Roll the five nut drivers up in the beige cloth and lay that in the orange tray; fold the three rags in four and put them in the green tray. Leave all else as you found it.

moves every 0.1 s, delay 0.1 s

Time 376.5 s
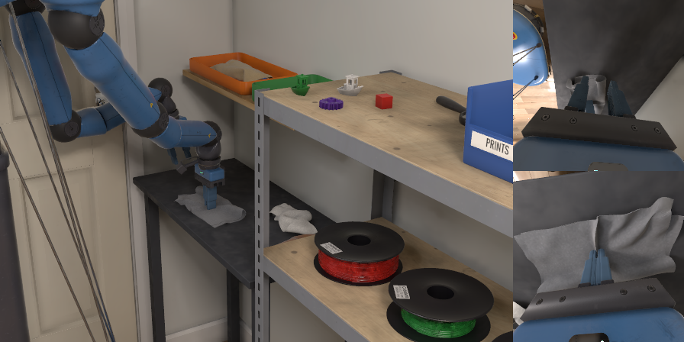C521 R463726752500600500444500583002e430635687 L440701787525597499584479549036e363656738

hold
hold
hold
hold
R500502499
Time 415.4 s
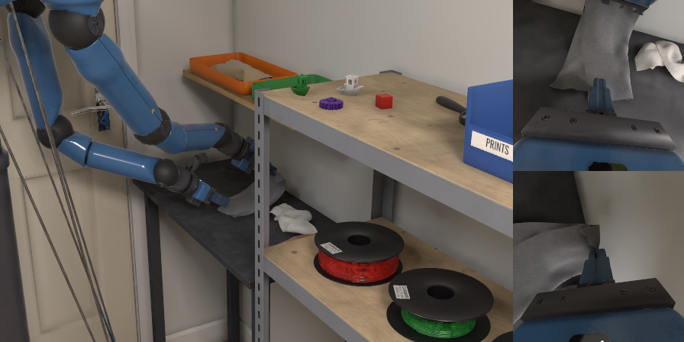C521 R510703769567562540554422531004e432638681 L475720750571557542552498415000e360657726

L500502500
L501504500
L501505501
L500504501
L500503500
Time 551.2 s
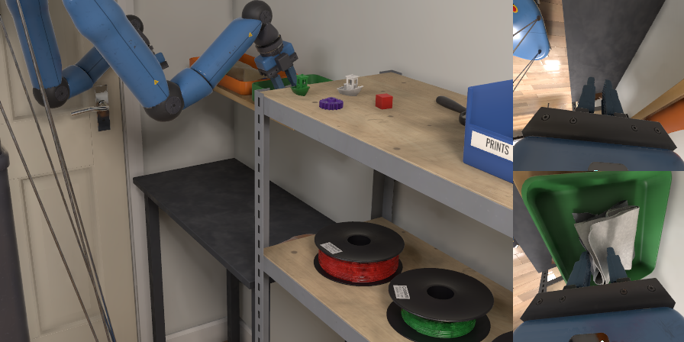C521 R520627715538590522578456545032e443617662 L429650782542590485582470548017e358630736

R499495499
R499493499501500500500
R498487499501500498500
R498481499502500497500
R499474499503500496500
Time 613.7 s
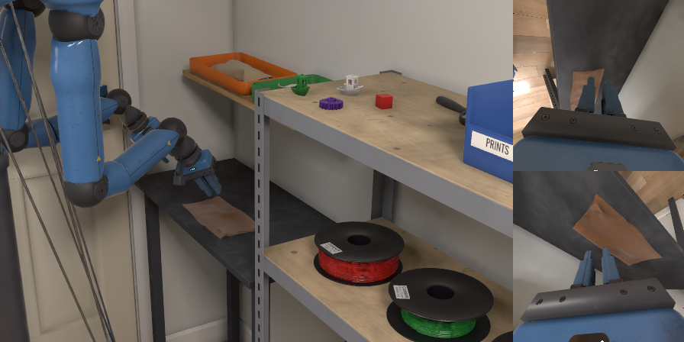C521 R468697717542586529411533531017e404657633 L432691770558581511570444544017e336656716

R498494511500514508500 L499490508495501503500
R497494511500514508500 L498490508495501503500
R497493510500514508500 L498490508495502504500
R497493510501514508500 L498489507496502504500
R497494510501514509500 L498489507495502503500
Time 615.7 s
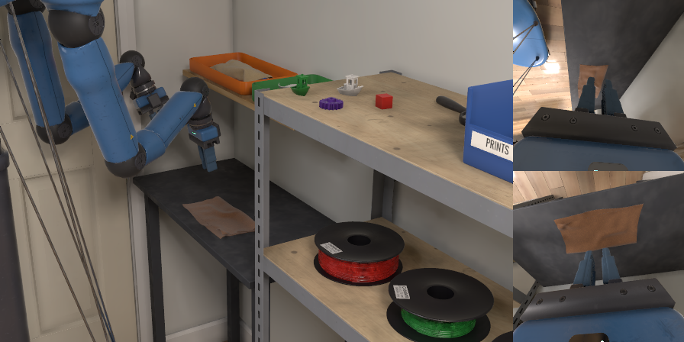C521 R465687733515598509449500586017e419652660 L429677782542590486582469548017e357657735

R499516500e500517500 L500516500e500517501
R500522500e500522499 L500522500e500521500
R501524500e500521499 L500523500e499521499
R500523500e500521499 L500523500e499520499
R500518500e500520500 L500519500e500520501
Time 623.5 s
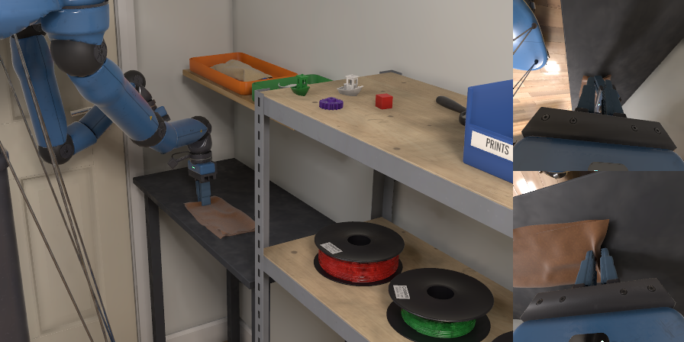C521 R458726760506599489451513586014e427644695 L429691782542589485582469548017e357671735

R502503495497500498500
R502503495497500498497
R502503496497500499500
R501503497498500500497
hold
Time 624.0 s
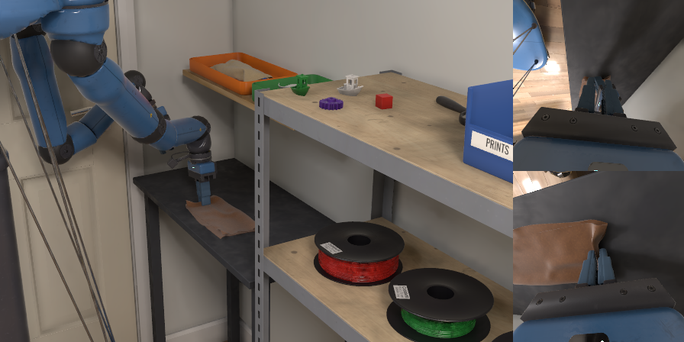C521 R458726759508599486451516586005e427642696 L429691782542589485582469548017e357671735

hold
R501503497
hold
R501503497499500499508
hold
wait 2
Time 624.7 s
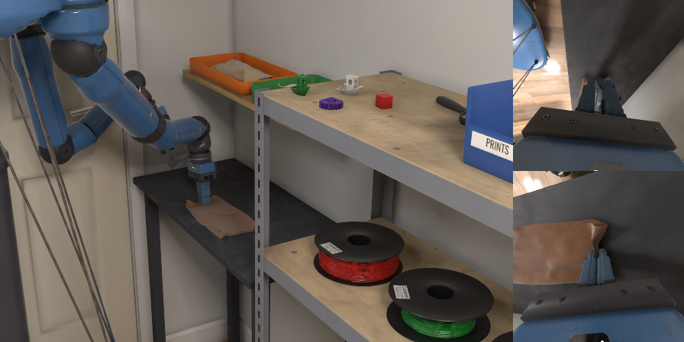C521 R458726759508599485451517586006e427642696 L429691782542589485582469548017e357671735

hold
R501501497501500501504
R501498496502500502500
R501491496504500502500
R502485496506501503500
R503483494506501504504
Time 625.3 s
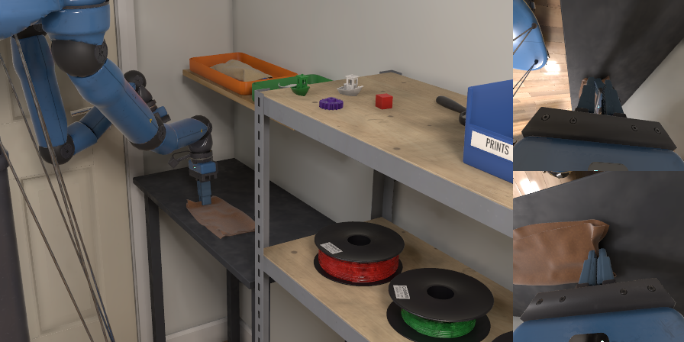C521 R459723757506599490451512586005e427649689 L429692782542589485582469548017e357671735

R504483492506500504500
R506483489505500503500
R508483487504500503500
R508484486505500503500
R509486484506500503500
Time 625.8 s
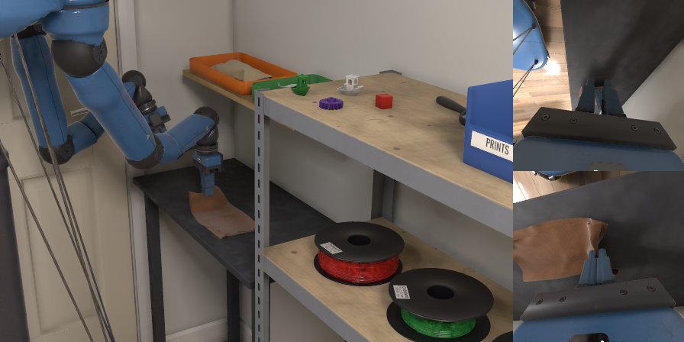C521 R462714752499600500451499587005e427657679 L429691782542589485582469548017e357671735

R510489482506500503500
R511491480507501504500
R512492479508501505500
R512494479508501505500
R512498479508501505500
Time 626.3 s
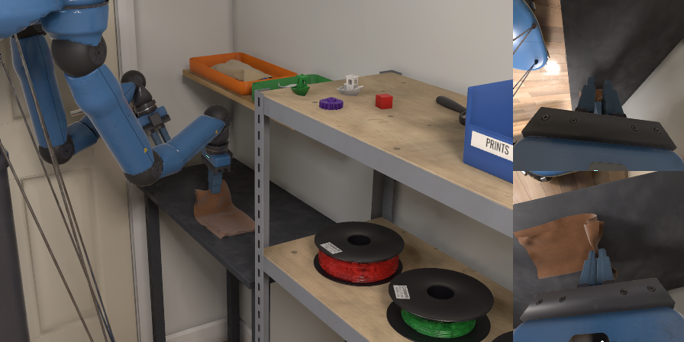C521 R468708741492599515453483587005e428662666 L429691782542589485582469548017e357671735

R512501479508500505500
R512504479508500504500
R512506479509500504500
R512508480508500505500
R511509481508501505500
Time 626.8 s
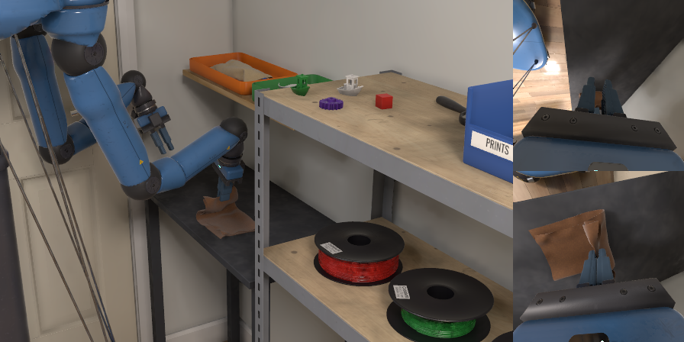C521 R475710729483594530456465583005e428666656 L429691782542589485582469548017e357671735

R510510483507501504500
R510511484507501503500
R509512485506501503500
R508513485505501503500
R507512486504501502500
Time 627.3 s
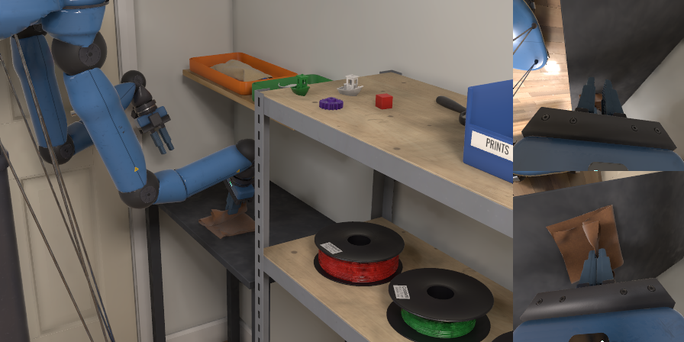C521 R480716720477588543460452578005e428667649 L429691782542589485582469548017e357671735

R506511489503500501500
R505509492502500501500
R503506495
hold
hold
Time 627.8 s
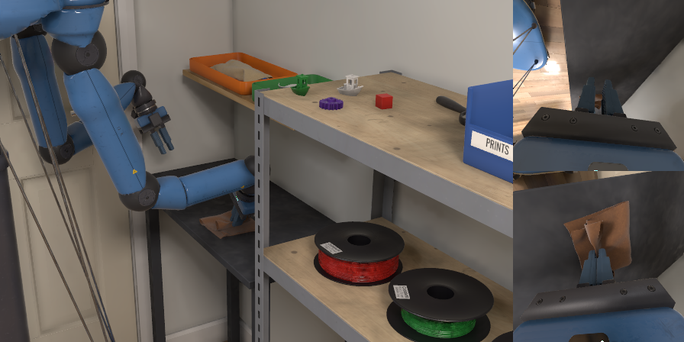C521 R483721715476585546461448576005e428668648 L429692782542589485582469548017e357671735

hold
R500501499501500500500
R501503498
R501504498
R500504500
R500503500
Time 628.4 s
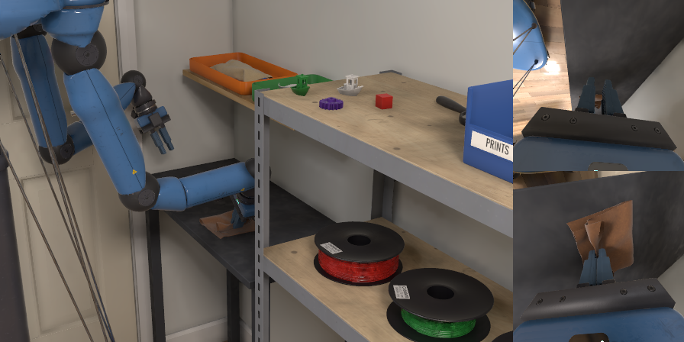C521 R483722715476585547461447576005e428668647 L429691782542589485582469548017e357671735

hold
hold
hold
R500498501495500498531
R500496501491499495500
R499496502489500494500
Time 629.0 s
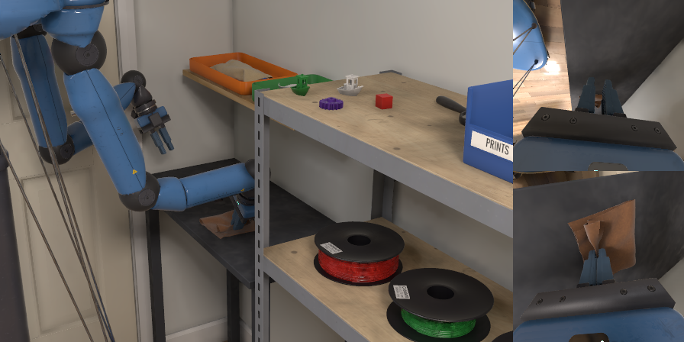C521 R483722715478588543460452578006e428668649 L429691782542589485582469548017e357671735

R498498503487500493500
R498499503486500493500
R499501502486500493500
R499502501487500493500
R500504500488500494500
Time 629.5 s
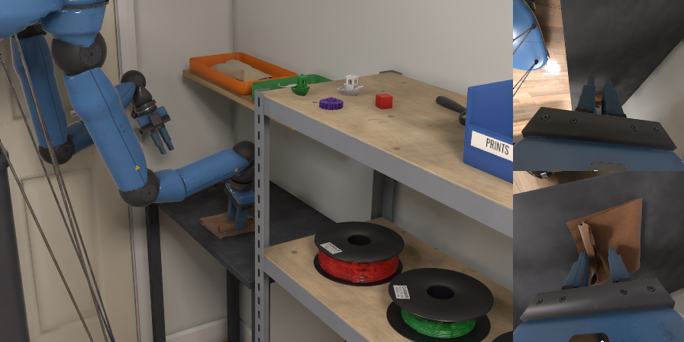C521 R482722716490598519455479587036e427667654 L429692782542589485582469548017e357671735

R501504497491500495500
R503503494493500496500
R505502492495500497500
R506501491496500498500
R506500489497500499500
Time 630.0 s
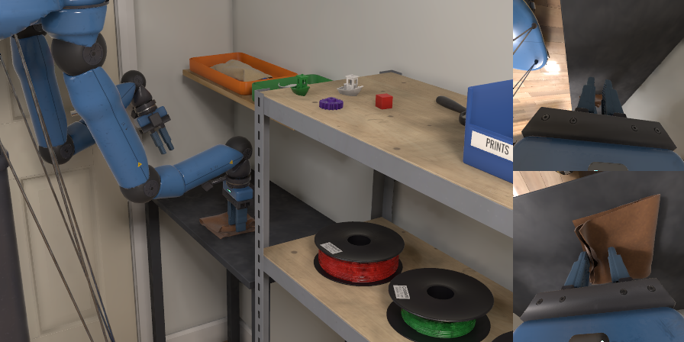C521 R484724714498600504454495589036e428666656 L429692782542589485582469548017e357671735

R506500489498500499500
R506500489
R506500490
R506500490
R506499489
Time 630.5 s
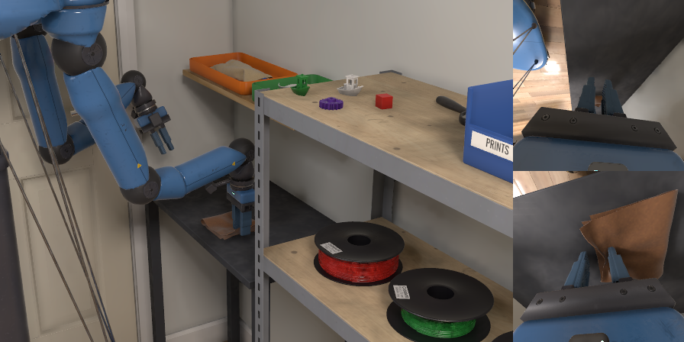C521 R487724708499600502454498589036e428666654 L429691782542589485582469548017e357671735

R505498491
R503495494
R500489499
R497484504501500501500
R495481510502500501500
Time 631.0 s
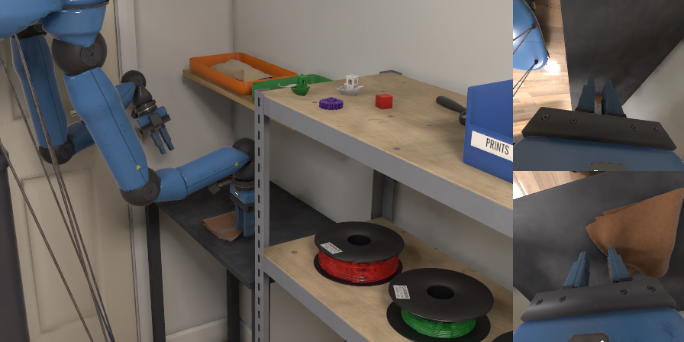C521 R489720705499600502454497589036e428667653 L429692782542589485582469548017e357671735

R493480512502500501500
R492483512
R493488511
R496494507
hold
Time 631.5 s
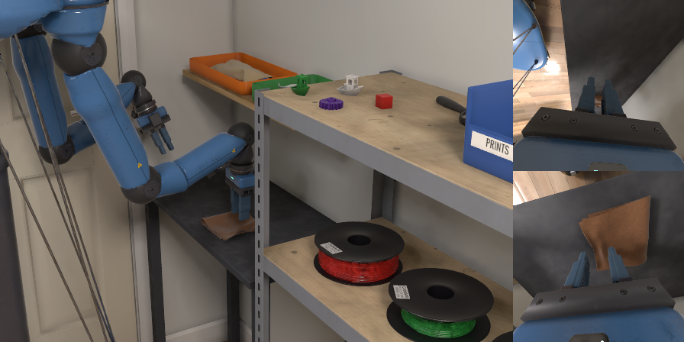C521 R485712711498600504454495589036e428666655 L429692782542589485582469548017e357671735

hold
hold
R500502500500500500510
R501506500500499500500
R501511499501499500500
R501514499501499501500
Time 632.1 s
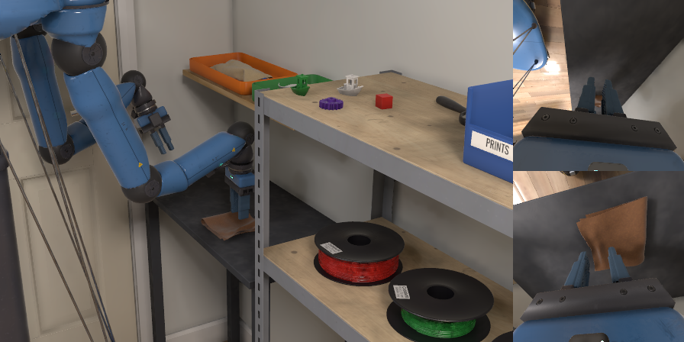C521 R486714711498600505453495588036e428666655 L429691782542589485582469548017e357671735

R501513498501499501500
R501508499
R500504500
hold
hold
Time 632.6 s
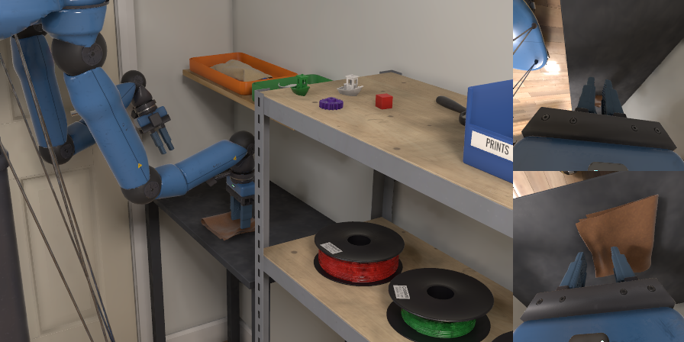C521 R486719711496600506453493588046e428666655 L429692782542589485582469548017e357671735

hold
R500501499
R500503499
R500505499
R500505499
R500505499501500500500
